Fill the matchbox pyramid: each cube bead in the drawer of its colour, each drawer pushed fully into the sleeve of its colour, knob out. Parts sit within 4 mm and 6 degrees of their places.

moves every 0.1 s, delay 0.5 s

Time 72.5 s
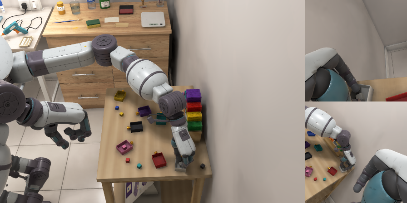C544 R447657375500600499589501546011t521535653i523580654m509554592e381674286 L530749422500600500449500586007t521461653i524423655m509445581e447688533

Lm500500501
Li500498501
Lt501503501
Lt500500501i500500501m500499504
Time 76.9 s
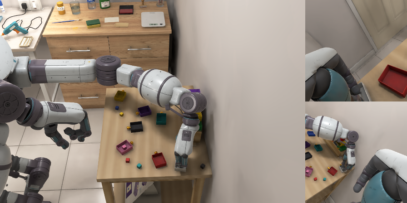C544 R447657375500600499589501546011t521535653i523580654m509554592e381674286 L530747422499600500517500599000t521455653i524427655m509446591e451704515

L479493557498500496500t500511500i499489500e478504563
L481494558499499496500t500512500i498489500e474502561
L484496559499499496500t500512500i499490500e473502555
L489499559499500496500e472505549
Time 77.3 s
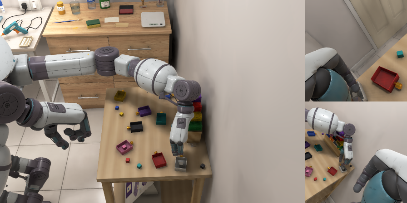C544 R447657374500600499589501546011t521535653i523580654m509554592e381675286 L525740434503600500516500599006t521460653i524422655m509446592e449700528

L493501560499500496500e472505545
L496503561499499496500e471504542
L499504561499499496500e472504537
L501504560500500496500e473504532
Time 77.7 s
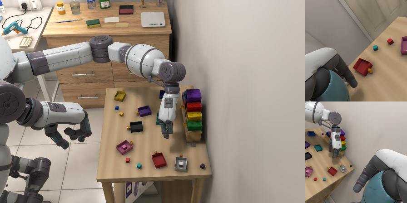C544 R447657375500600499589501546011t521535653i523580654m509554592e381674286 L517737457511599498515500599027t521474653i522408655m509446593e439701555

L502506559500500496500e475505528
L505507559500499495500e475505526
L508508559499499495500e476505523
L508508556499499496500e481503518
